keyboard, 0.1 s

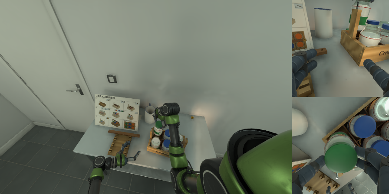R 99 671 468, 1 100 1, 63 0 -77, 48, tips 0 -33 144, 12 33 147, -12 32 147. L -92 796 345, 63 21 75, 76 0 -65, 85, tips 0 52 145, 12 -51 147, -12 -50 146. Base. Head -20 41. Camera 878, 0 66 76, 100 0 0

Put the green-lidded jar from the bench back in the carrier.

R> x15
